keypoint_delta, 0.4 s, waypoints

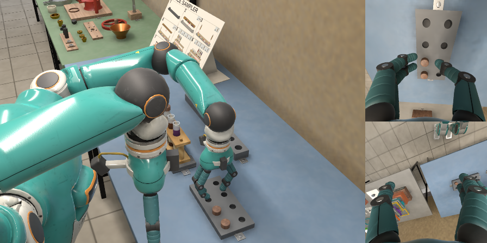R -57 512 446, 0 100 0, -11 0 99, 126, tips 0 -75 146, 12 74 147, -12 74 147. L 75 775 766, -3 100 -2, 92 3 39, 35, tips 0 27 145, 12 -25 146, -12 -26 146. Base. Camera 856, -1 58 81, 100 1 0

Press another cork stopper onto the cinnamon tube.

R500500500500500500500500500 L510522476506500502497501499t500501500i500500500m500500500 B500500500
